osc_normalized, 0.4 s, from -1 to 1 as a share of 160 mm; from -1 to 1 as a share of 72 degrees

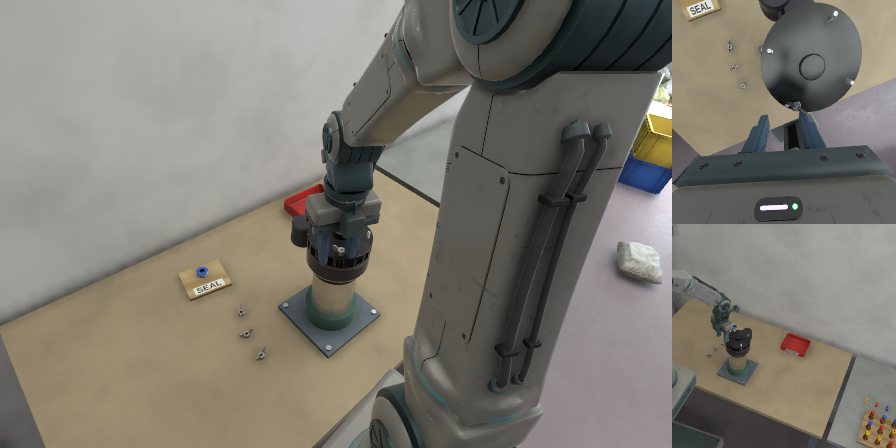R 345 -184 1049, 0 0 -100, -43 -90 0, 41. Base. Camera 65 210 1529, 45 -61 -65, -75 -66 10

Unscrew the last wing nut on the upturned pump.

[0.045, -0.101, -0.041, 0.000, 0.000, 0.000, 0.25, 0.000, 0.000, 0.000]
